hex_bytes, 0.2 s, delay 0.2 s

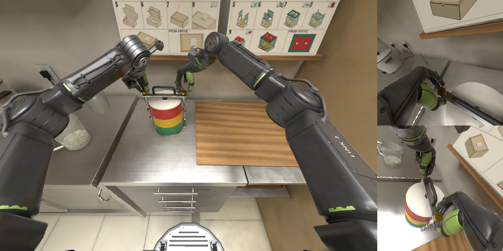R -21 314 517, -13 98 -15, -76 0 65, 22, tips 15 27 124, 24 65 125, 6 64 125, -10 41 58, -22 41 53. L -199 312 522, 12 98 15, 76 1 -65, 23, tips 15 -27 124, 24 -66 125, 6 -66 125, -10 -40 61, -21 -40 55. Base. Head 0 46. Camera 541, 0 72 69, 100 0 0

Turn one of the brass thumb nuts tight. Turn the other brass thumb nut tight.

7FB7E48007647F5B65F9382497477F7E67677CA7F074C7B28017FE7CD7FD7FE7DD7FE826800752802B63FA481B7037AB7F38877DF8008707CF8018017D57FC8017D6800800800800800
